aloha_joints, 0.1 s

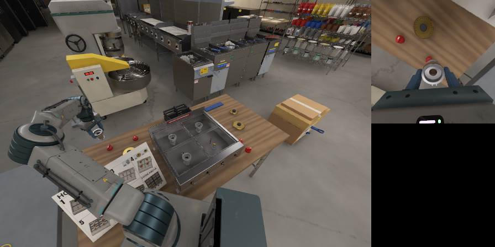R joints 8 64 -55 70 52 69 123, 587 -371 223, 1 -2 -100, 11 99 -2, 56. Torso joints 602. Base. Head -78 44. Camera -58 70 857, 15 -70 -70, -98 -22 0
[0.136, 1.115, -0.966, 1.225, 0.903, 1.206, 2.151, 0.51, 0.602, 0.000, 0.000, 0.000, -1.353, 0.773]

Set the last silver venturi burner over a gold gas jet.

[0.131, 1.042, -0.990, 1.440, 0.905, 1.130, 2.109, 0.41, 0.603, 0.000, 0.000, 0.000, -1.353, 0.773]
